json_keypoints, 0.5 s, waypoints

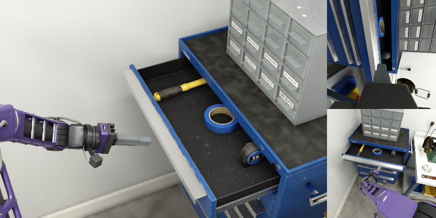R 521 -19 216, 57 -74 -37, 13 -36 92, 0. Camera -192 -399 1060, 68 31 -67, 38 -92 -3
{"arm": {"points": [452.9, 69.8, 259.5, 519.8, -15.1, 206.4, 522.3, -22.3, 224.8]}}

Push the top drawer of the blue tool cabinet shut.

{"arm": {"points": [505.5, 121.7, 106.6, 590.9, 37.5, 95.8, 591.0, 37.4, 116.0]}}
